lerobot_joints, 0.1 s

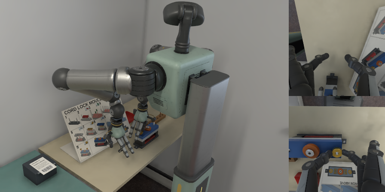R joints 82 14 -118 123 -68 -22 96, 296 -53 104, -1 0 -100, -19 98 0, 22, tips 0 -20 144, 23 89 140, 0 19 146, -23 78 145. L joints 84 31 -127 131 -61 -29 9, 289 156 93, 0 0 -100, 100 9 0, 42, tips 0 30 145, 23 -102 129, 0 -29 147, -23 -100 131. Torso joints 866. Base. Camera -600 1012 1018, 58 -69 -44, -74 -67 8
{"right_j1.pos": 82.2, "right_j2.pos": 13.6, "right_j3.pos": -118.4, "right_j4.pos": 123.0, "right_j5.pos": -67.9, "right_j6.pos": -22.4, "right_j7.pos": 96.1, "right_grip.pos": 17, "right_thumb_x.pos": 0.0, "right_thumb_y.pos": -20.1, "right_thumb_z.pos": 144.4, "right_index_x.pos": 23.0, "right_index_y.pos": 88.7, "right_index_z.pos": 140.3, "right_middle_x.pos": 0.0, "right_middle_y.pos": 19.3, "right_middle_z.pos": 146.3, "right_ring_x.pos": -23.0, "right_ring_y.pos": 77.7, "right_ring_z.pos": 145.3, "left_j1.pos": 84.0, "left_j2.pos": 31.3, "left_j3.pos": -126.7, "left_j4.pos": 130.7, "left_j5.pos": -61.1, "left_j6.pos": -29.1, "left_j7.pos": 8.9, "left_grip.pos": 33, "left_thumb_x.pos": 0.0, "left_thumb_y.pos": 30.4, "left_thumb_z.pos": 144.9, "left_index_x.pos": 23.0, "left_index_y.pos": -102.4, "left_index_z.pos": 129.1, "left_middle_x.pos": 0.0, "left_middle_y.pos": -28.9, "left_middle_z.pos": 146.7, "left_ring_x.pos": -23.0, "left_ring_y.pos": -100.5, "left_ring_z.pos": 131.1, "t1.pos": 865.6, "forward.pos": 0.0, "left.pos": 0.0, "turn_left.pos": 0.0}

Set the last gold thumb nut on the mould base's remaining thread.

{"right_j1.pos": 82.2, "right_j2.pos": 13.6, "right_j3.pos": -118.3, "right_j4.pos": 123.1, "right_j5.pos": -68.0, "right_j6.pos": -22.3, "right_j7.pos": 96.5, "right_grip.pos": 20, "right_thumb_x.pos": 0.0, "right_thumb_y.pos": -22.6, "right_thumb_z.pos": 144.0, "right_index_x.pos": 23.0, "right_index_y.pos": 89.3, "right_index_z.pos": 139.8, "right_middle_x.pos": 0.0, "right_middle_y.pos": 21.5, "right_middle_z.pos": 146.0, "right_ring_x.pos": -23.0, "right_ring_y.pos": 77.6, "right_ring_z.pos": 145.3, "left_j1.pos": 84.0, "left_j2.pos": 31.3, "left_j3.pos": -126.7, "left_j4.pos": 130.7, "left_j5.pos": -61.1, "left_j6.pos": -29.1, "left_j7.pos": 8.9, "left_grip.pos": 33, "left_thumb_x.pos": 0.0, "left_thumb_y.pos": 30.7, "left_thumb_z.pos": 144.8, "left_index_x.pos": 23.0, "left_index_y.pos": -102.0, "left_index_z.pos": 129.5, "left_middle_x.pos": 0.0, "left_middle_y.pos": -29.0, "left_middle_z.pos": 146.6, "left_ring_x.pos": -23.0, "left_ring_y.pos": -103.2, "left_ring_z.pos": 128.4, "t1.pos": 865.7, "forward.pos": -0.1, "left.pos": -0.1, "turn_left.pos": 0.0}
